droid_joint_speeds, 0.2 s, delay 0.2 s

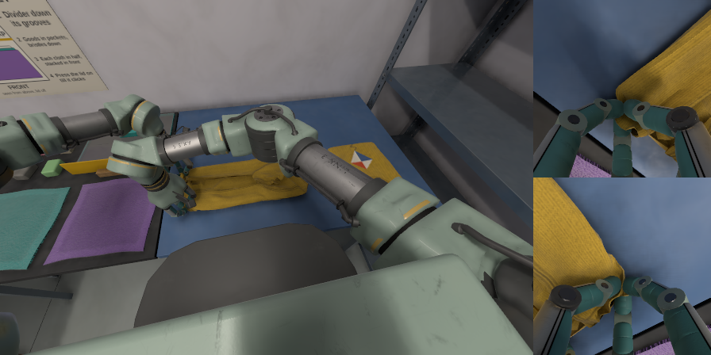R joints 80 -17 -97 74 -134 106 130, 410 177 17, 4 -8 -100, -31 95 -9, 2, tips 0 -9 147, 6 5 148, -7 5 148. L joints 88 34 -106 86 -110 84 -76, 543 190 16, -3 -8 -100, -21 -97 9, 0, tips 0 10 146, 6 -3 147, -7 -4 148. Torso joints 327. Base. Head -12 54. Camera 96 -12 551, 57 -12 -82, -20 -98 0

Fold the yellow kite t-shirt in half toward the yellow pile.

[0.04, 0.17, 0.10, 0.30, -0.03, -0.02, 0.12, 0.74, 0.000, 0.000, 0.000, 0.000, 0.000, 0.000, 0.000, 0.000, 0.000, 0.12, -0.10, -0.04, 0.03, -0.02, 0.15, 0.07, 0.77, 0.000, 0.000, 0.000, 0.000, 0.000, 0.000, 0.000, 0.000, 0.000, 0.000, 0.000, 0.000, 0.00, 0.00, 0.00]
